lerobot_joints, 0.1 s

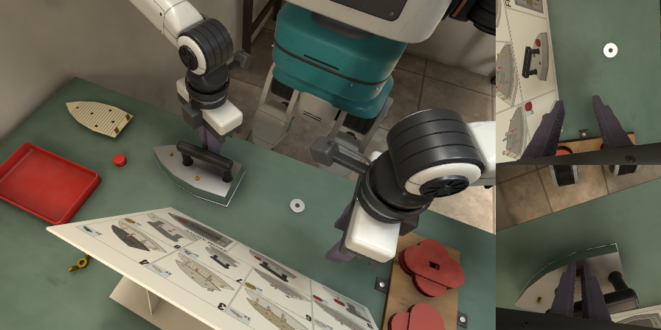R joints 103 31 -110 114 -87 74 -81, 400 -111 54, 4 -2 -100, 31 95 0, 10. L joints 100 43 -97 103 -83 88 -23, 458 187 114, 0 -1 -100, -99 -14 0, 46. Torso joints 316. Base. Camera 666 118 580, -46 -24 -86, -52 85 4
{"right_j1.pos": 103.2, "right_j2.pos": 31.4, "right_j3.pos": -110.3, "right_j4.pos": 114.0, "right_j5.pos": -87.4, "right_j6.pos": 73.9, "right_j7.pos": -81.4, "right_grip.pos": 8, "left_j1.pos": 100.3, "left_j2.pos": 42.7, "left_j3.pos": -97.5, "left_j4.pos": 102.6, "left_j5.pos": -82.6, "left_j6.pos": 87.6, "left_j7.pos": -22.8, "left_grip.pos": 36, "t1.pos": 316.2, "forward.pos": 0.0, "left.pos": 0.0, "turn_left.pos": 0.0}

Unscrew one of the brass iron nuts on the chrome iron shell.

{"right_j1.pos": 103.1, "right_j2.pos": 31.7, "right_j3.pos": -110.2, "right_j4.pos": 114.1, "right_j5.pos": -87.4, "right_j6.pos": 73.7, "right_j7.pos": -82.7, "right_grip.pos": 6, "left_j1.pos": 100.3, "left_j2.pos": 42.7, "left_j3.pos": -97.5, "left_j4.pos": 102.6, "left_j5.pos": -82.6, "left_j6.pos": 87.6, "left_j7.pos": -22.8, "left_grip.pos": 36, "t1.pos": 316.2, "forward.pos": 0.0, "left.pos": 0.0, "turn_left.pos": 0.0}
